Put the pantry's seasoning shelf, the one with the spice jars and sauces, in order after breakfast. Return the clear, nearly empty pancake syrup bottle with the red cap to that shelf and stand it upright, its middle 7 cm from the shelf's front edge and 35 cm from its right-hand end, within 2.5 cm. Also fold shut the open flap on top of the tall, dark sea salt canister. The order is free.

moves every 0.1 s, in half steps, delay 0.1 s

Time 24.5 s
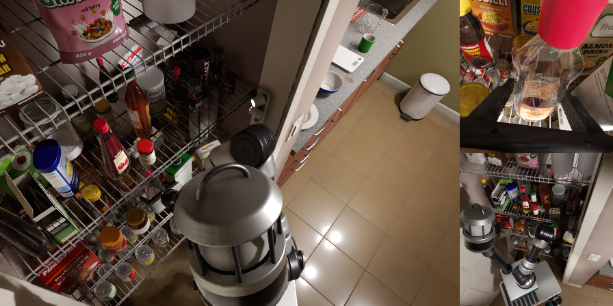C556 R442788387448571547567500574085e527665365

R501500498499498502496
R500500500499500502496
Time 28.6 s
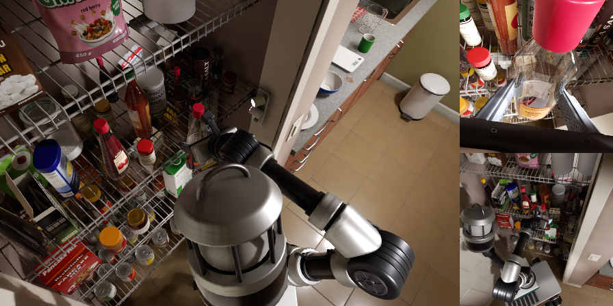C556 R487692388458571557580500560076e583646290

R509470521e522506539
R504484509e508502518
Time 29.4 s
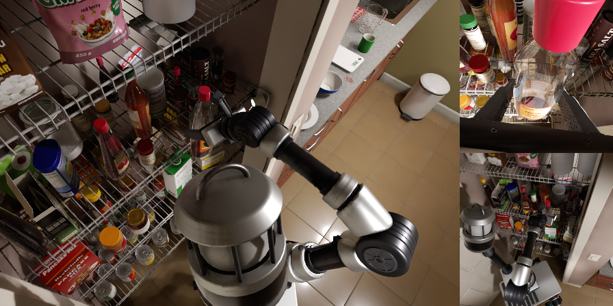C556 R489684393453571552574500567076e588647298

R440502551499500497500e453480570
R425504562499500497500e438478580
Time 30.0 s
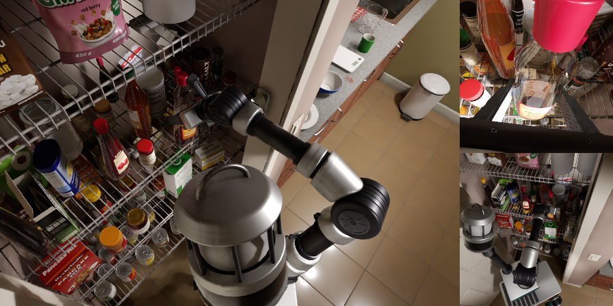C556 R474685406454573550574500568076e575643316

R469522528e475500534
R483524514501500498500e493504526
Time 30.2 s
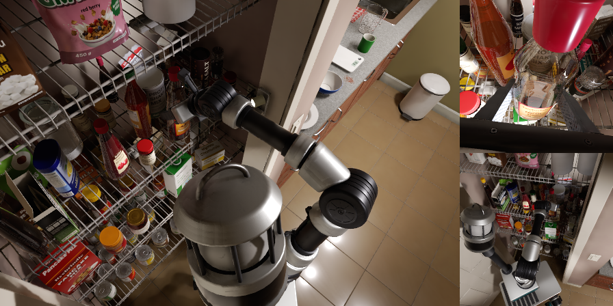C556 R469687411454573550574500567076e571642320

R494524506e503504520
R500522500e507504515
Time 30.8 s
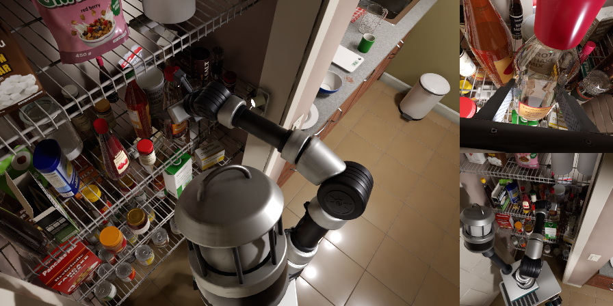C556 R467689412453572551574500567076e571643325

hold
R500520500496500498518
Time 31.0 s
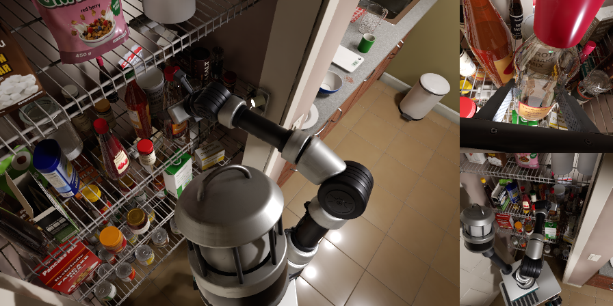C556 R467689412453572551574500567076e571643325

R500518500e503504511
R497508501e507506515
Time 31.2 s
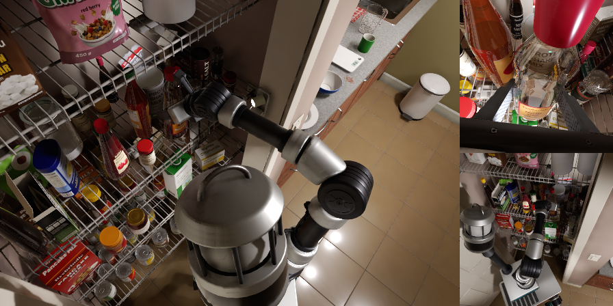C556 R467691412454573551574500567090e571643325

R500490500500500500500e511506517
R503486499
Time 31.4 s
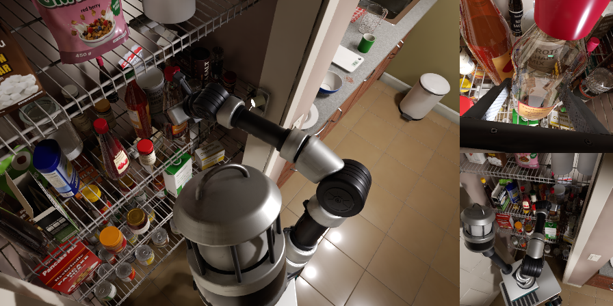C556 R466691412454573550574500567094e571644326

R500490500
hold
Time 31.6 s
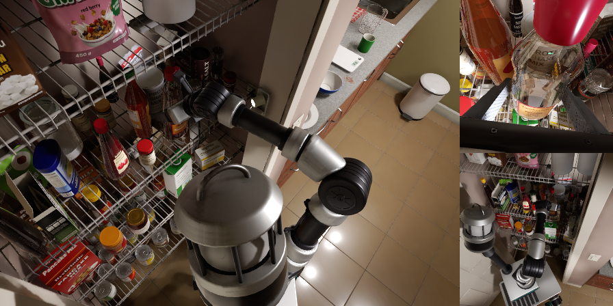C556 R467690412454573550574500567094e572644327

R502496496
R508496490
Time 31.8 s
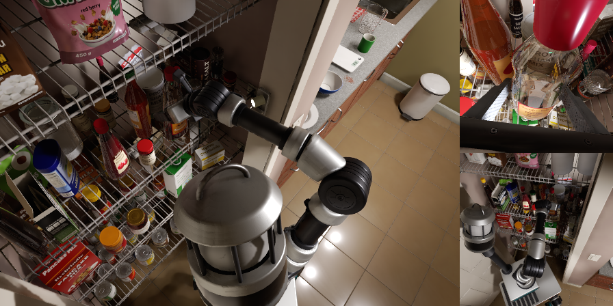C556 R467689412454573551574500567094e572644328

R517492482
R531486469
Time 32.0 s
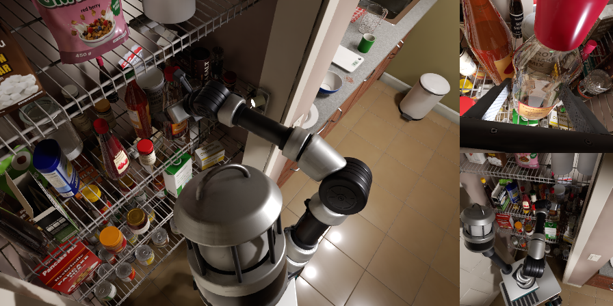C556 R467689412454573551574500567094e573644327

R542482457
R554482443
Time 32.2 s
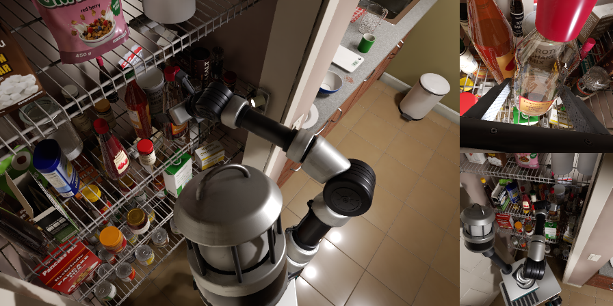C556 R469688410454573551574500567094e576645327

R564484430
R573486421
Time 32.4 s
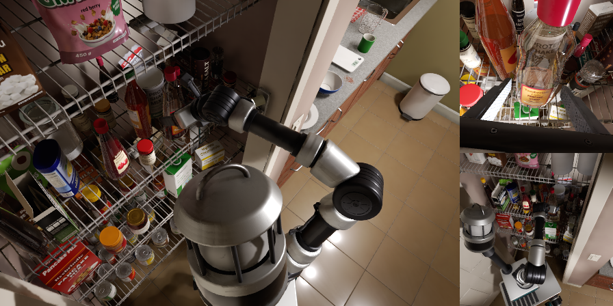C556 R473687405454573551574500567094e581646325

R575488418
R564492430
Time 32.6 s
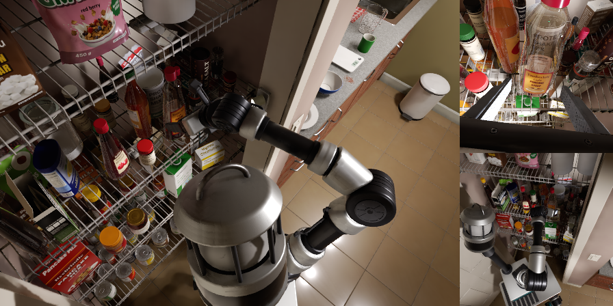C556 R479685399454573551574500567094e589649322

R546494450
R524498472
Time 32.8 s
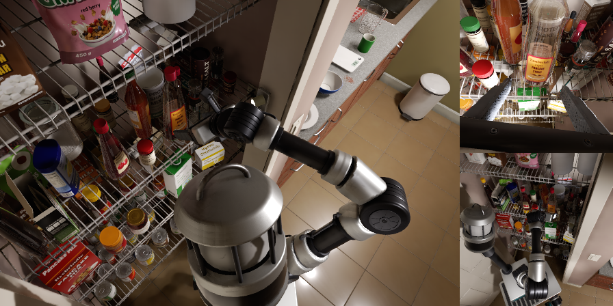C556 R485684392454572551574500567094e596652319

R511500488
hold
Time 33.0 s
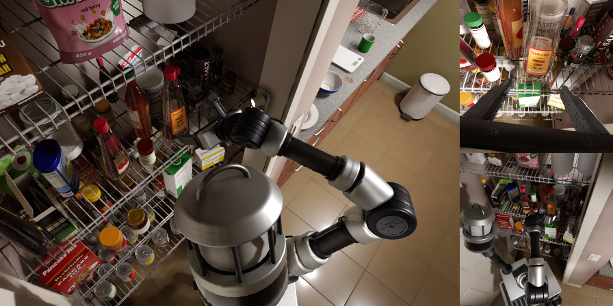C556 R488684389454573551574500567094e599654318

hold
hold
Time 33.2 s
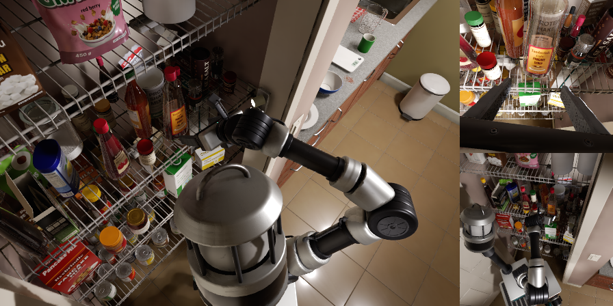C556 R489684388454573551574500567094e599654318

hold
hold
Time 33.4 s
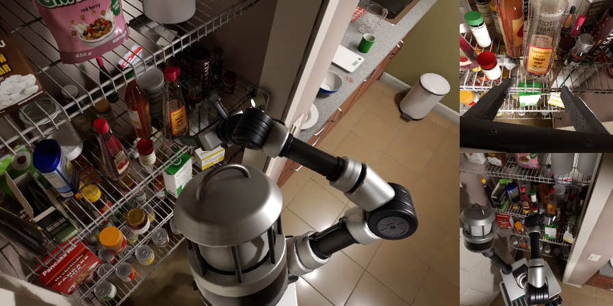C556 R489684388454573551574500567094e599654318

hold
hold
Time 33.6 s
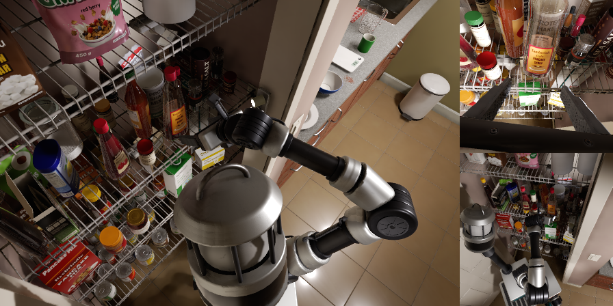C556 R489684388454573551574500567094e599654318

hold
hold
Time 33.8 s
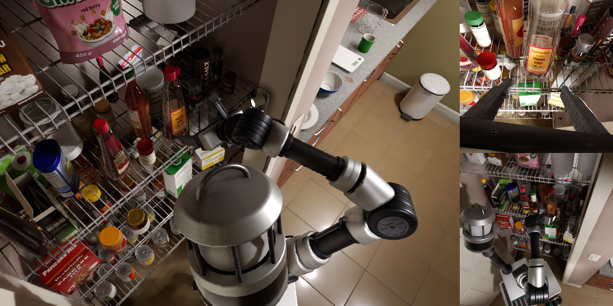C556 R489684388454573550574500567094e599654318

done
